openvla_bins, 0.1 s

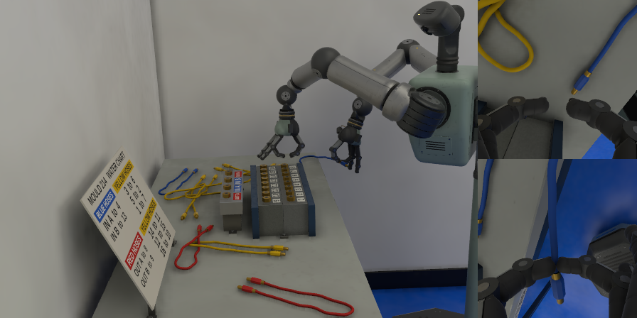R 386 16 2205, -35 93 13, 84 25 49, 0, tips 0 -11 129, 23 77 145, 0 7 131, -23 78 145. L 182 -5 2148, 3 98 18, 98 -6 19, 16, tips 0 18 129, 23 -102 130, 0 -16 131, -23 -102 130. Base. Camera 726, -5 -95 -30

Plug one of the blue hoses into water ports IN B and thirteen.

128 128 128 128 128 128 1 128 128 128 128 128 128 128 128 128 128 128 128 135 132 132 128 134 133 32 128 128 128 128 128 128 128 128 128 128 128 128 128 128 128
